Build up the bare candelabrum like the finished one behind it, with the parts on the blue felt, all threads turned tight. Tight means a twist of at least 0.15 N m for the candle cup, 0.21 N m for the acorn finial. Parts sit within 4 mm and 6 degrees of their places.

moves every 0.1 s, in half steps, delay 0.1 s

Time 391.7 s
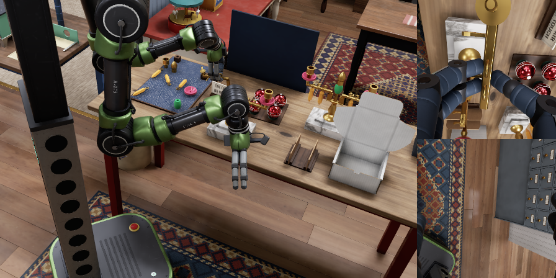C542 R540742478510577437479440423126t500425646i512574647m488574647e449717493 L526749616509600499540498591004t500511644i512490646m488490646e431716595

L506520466494504519500
L500516485
hold
L498504499m500519490
hold
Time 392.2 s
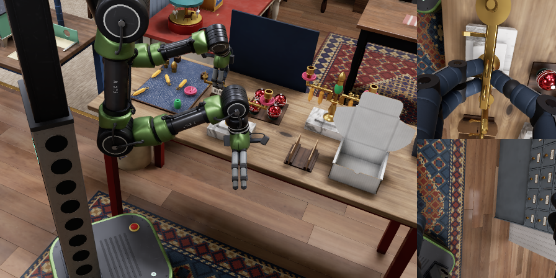C542 R539742478510577437479440423126t500425646i512574647m488574647e448717493 L527752611500600496542504591004t500511644i512490646m488490646e436715595

hold
hold
hold
L496500500
hold
Lt500478489
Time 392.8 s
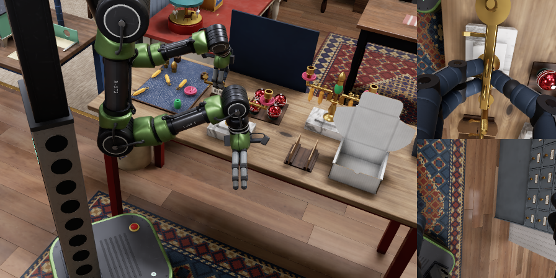C542 R539742478510577437479440423126t500425646i512574647m488574647e448717493 L527752611500600496542504591004t500511644i512490646m488491646e435715595

L497500501
hold
hold
L501506503496498509500
L505514504492498518500
L507518505493498517500
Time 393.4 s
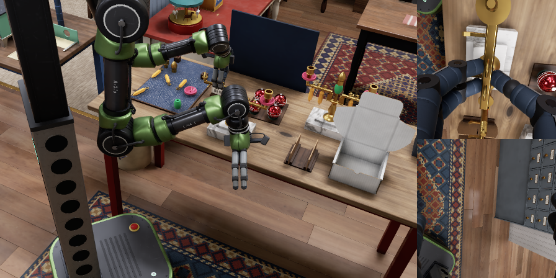C542 R539742478510577437479440423126t500425646i512574647m488574647e448717493 L527753612496600494541507591004t500511644i512490646m488491646e438714595

L504522502
L500520500
L496518498
L496512500
hold
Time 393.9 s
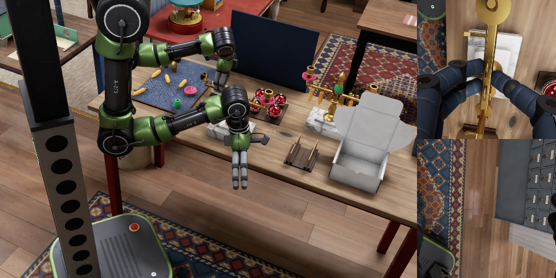C542 R539742478510577437479440423126t500425646i512574647m488574647e448717493 L528757612492599492540510591004t500511644i512490646m488491646e440714596

hold
hold
hold
L499510497
L500520496
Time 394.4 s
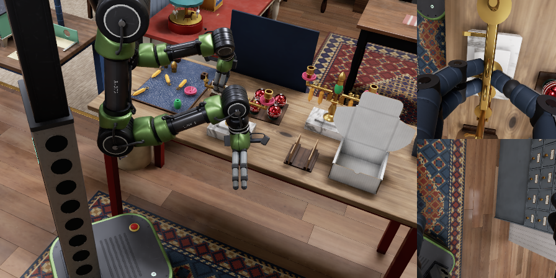C542 R539742478510577437479440423126t500425646i512574647m488574647e448717493 L528757612492599492540510591004t500511644i512490646m488491646e440714596

L500526496
L498524499
L498516499
hold
hold
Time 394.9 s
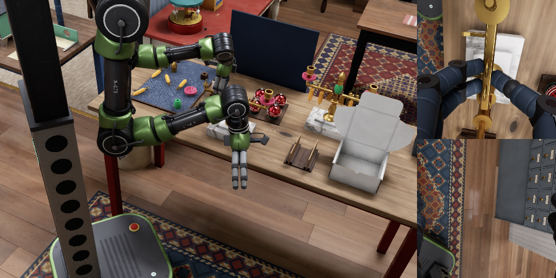C542 R539742478510577437479440423126t500425646i512574647m488574647e448717493 L528762612492599492540510591004t500511644i512490646m488491646e440714596

hold
L498502499t500483492i500516492m500515493
Lt500494498i500506498m500505498
Lt500501500i500499500m500499500
L500496500t500502500i500498500m500498500
L500480500t500503500i500497500m500497500
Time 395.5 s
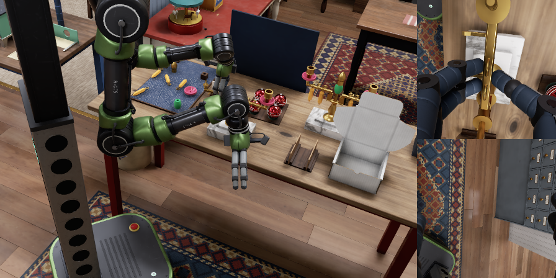C542 R539742478510577437479440423126t500425646i512574647m488574647e448717493 L528762611492599492540510591008t500514645i512489646m488489646e440714596

L497458501501500498500t500503500i500496500m500496500
L480434507504494480500t500506500i500493500m500494500
L455420518506488459500t500504500
L422418541512476436500t500511500i500488500m500488500
L395424564515466424500t500518501i500482501m500481501
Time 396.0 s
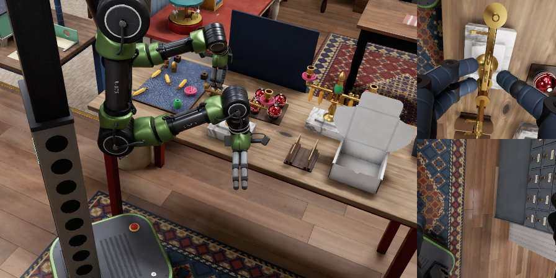C542 R540742477510577437479440423126t500425646i512574647m488574647e448717493 L523748614512599496535499594023t500521645i512480646m488481646e427717595

L384448589513454440500t500521500i500478500m500478500
L388476609505446467500t500515500i500484500m500484500
L409518622498442488500m500491500
L428554628497442497500
L448586626496444498500
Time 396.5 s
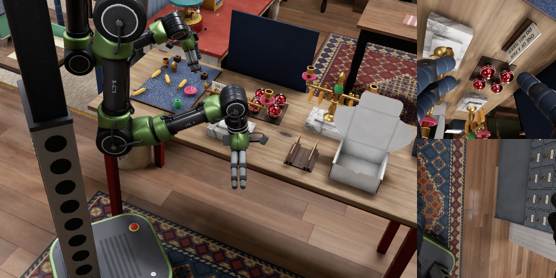C542 R539742478510577437479440423126t500425646i512574647m488574647e449717493 L502744638537592511496490599065t500542645i512459647m488460646e402717591

L464606620496448498500
L477624610496454498500
L486632599495460502500
L496632581488468512500
L505626565480476522500
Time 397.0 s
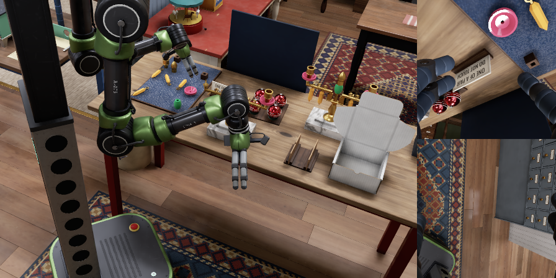C542 R539742478510577437479440423126t500425646i512574647m488574647e449717493 L497770661531593518464494593066t500542645i512459647m488459647e411717593

L506610546479484524500
L505590530482490521500
L502566516490494513500
L499544506495496507500
L497524501
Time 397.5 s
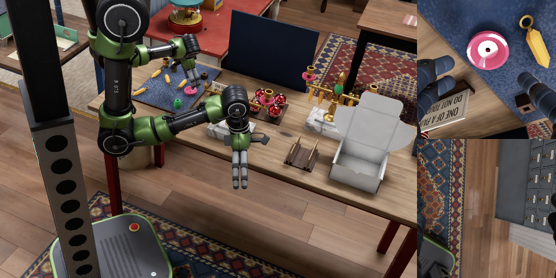C542 R539742478510577437479440423126t500425646i512574647m488574647e448717493 L498788668517598509456500590066t500542645i512459647m488459647e425716602

hold
hold
hold
hold
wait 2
L500502500
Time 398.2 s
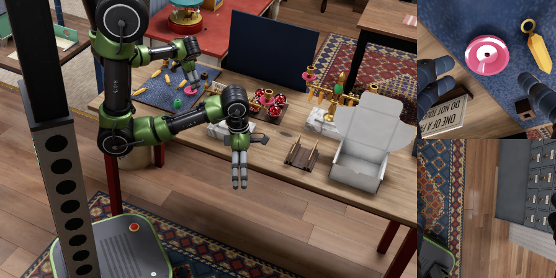C542 R539742478510577437479440423126t500425646i512574647m488574647e448717493 L498790668517598508456500590066t500542645i512459647m488459647e426716602

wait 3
L498514499
L496528498
L496540498
L496542498
L498538499501500498500
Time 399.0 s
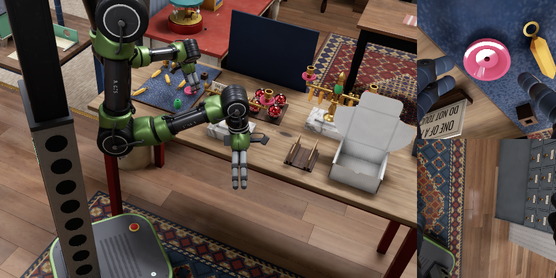C542 R539742478510577437479440423126t500425646i512574647m488574647e448717493 L498794668517598508456500590066t500542645i512459647m488459647e427716603

L498530499t500496500i500504500m500504500
L498520499t500495500i500505500m500505500
Lt500495500i500505500m500505500
Lt500495500i500505500m500505500
Lt500495500i500505500m500505500
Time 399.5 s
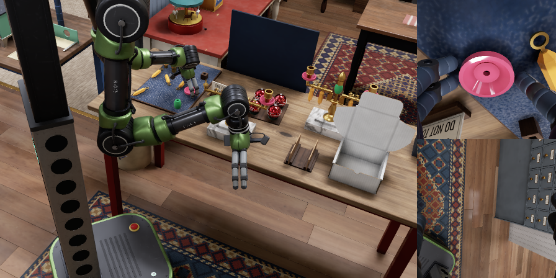C542 R539742478510577437479440423126t500425646i512574647m488574647e448717493 L498799668517598509456500590057t500537645i512463647m488464647e428716603

Lt500495500i500505500m500505500
Lt500495500i500505500m500505500
Lt500499500i500501500m500501500
L498498499t500495499i500504499m500504499
L498484499t500490498i500508499m500508499
L499464497501500498500t500486497i500510498m500511498
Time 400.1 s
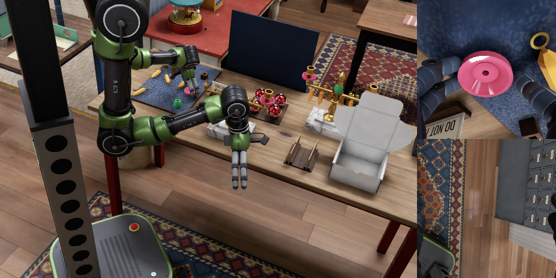C542 R539742478510577437479440423126t500425646i512574647m488574647e448717493 L498799668517598509456500590049t500534645i512467647m488468647e427716603

L501438494508502491500i500510498
L503416484515502480500t500486497i500511498m500511498
L510392467520506474500
L518376449520512474500
L527372431515518480500
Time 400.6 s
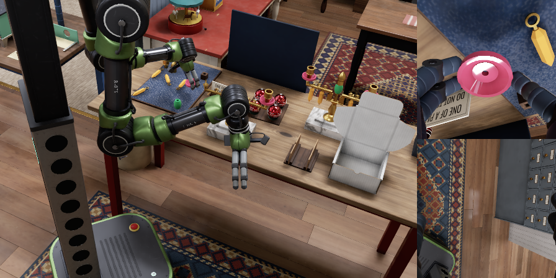C542 R539742478510577437479440423126t500425646i512574647m488574647e448717493 L500782665528594516458497591048t500532645i512467647m488468647e416717596

L535374417507522490500
L542382407502526496500
L546390398498530499500
L548400392497532501500
L548408388497532503500
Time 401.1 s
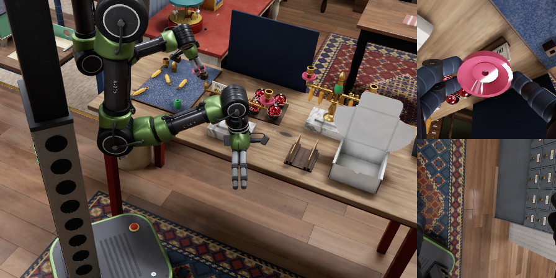C542 R539742478510577437479440423126t500425646i512574647m488574647e449717493 L508755646537592515475495597048t500532645i512467647m488468647e411717593

L548420392493532512500
L546438398489530521500
L541464413488528528500
L535488428489522526500
L522508453492514518500
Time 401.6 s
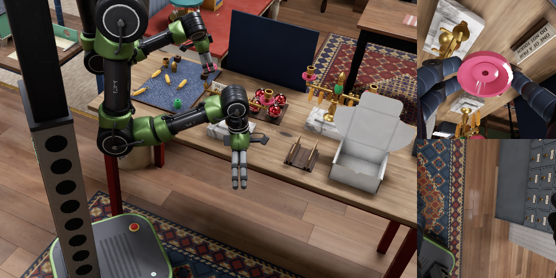C542 R539742478510577437479440423126t500425646i512574647m488574647e449717493 L518741624527596502497499600048t500532645i512467647m488468647e423717595

L511518474496508509500
L502516490498504504500
hold
hold
hold
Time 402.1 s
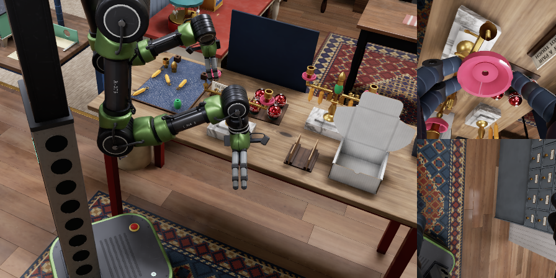C542 R539742478510577437479440423126t500425646i512574647m488574647e448717493 L520744619521598499502501600048t500532645i512467647m488468647e426717595

hold
L484504502
L469506502498500499500
L458512502
L461516501498500499500
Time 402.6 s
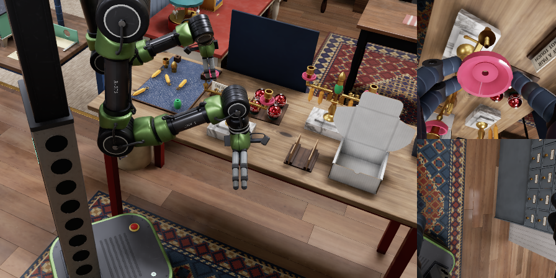C542 R539742478510577437479440423126t500425646i512574647m488574647e448717493 L516744619521598498502502600048t500532645i512467647m488468647e422717595

L472522499
L485524500
L496526500
L500528500
L500530500
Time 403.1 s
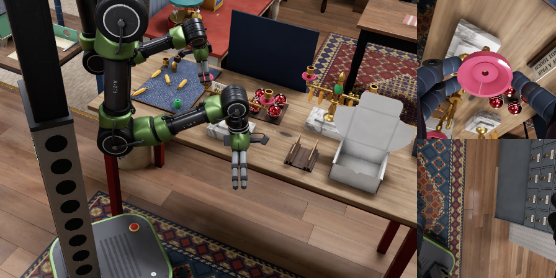C542 R539742478510577437479440423126t500425646i512574647m488574647e449717493 L513749619521598497502502600048t500532645i512467647m488468647e418717595

L498528499
L496520498
hold
hold
hold
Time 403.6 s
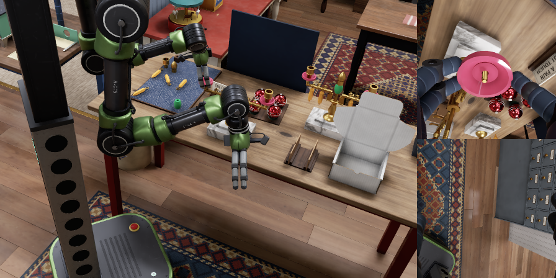C542 R539742478510577437479440423126t500425646i512574647m488574647e448717493 L513753619521598498502502600047t500532645i512467647m488468647e417717595

hold
Lt500493499i500506499m500506499
Lt500501500i500501500m500501500
Lt500502500i500498500m500498500
L498500499t500502500i500497500m500497500
L498484499t500503500i500496500m500496500
L494468499501500498500t500508500i500492500m500492500
L473462502505502489500i500494500
L445472502509504480500
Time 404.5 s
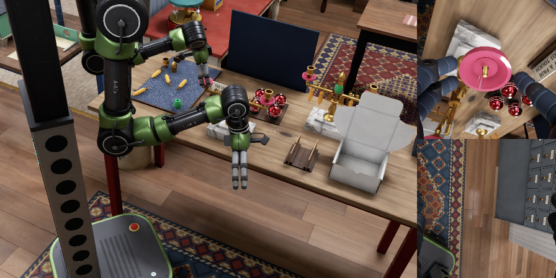C542 R540742478510577437479440423126t500425646i512574647m488574647e449717493 L512749619523597498502501600063t500541645i512460647m488460647e416717595

L411504510515508476500
L390538518518510479500t500495500i500504500m500504500
L385572531520510489500t500488500i500512500m500512500
L397592543520510498500t500488500i500512500m500512500
L421608553521508502500t500497500i500502500m500502500
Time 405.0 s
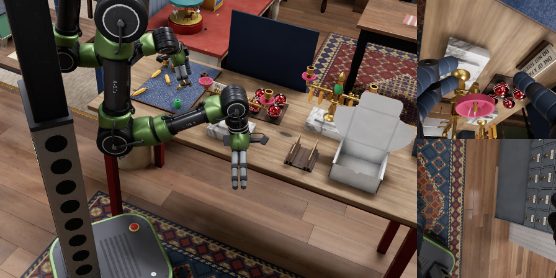C542 R539742478510577437479440423126t500425646i512574647m488574647e449717493 L491757624535593508509488599048t500533645i512467647m488467647e385713590

L444614561523508503500t500493499i500505499m500505499
L468610560521506502500t500498500i500502500m500502500
L485600555518506499500t500493499i500506499m500506499
L498584545514504497500t500501500i500502500m500501500
L503570534512504498500
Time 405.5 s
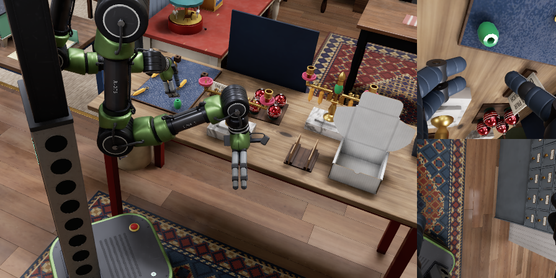C542 R539742478510577437479440423126t500425646i512574647m488574647e449717493 L484779637535592519514475596038t500527645i512472646m488472646e383712585

L504552521509502499500t500503501
L504538510t500501501
L500522504503502499500
hold
hold
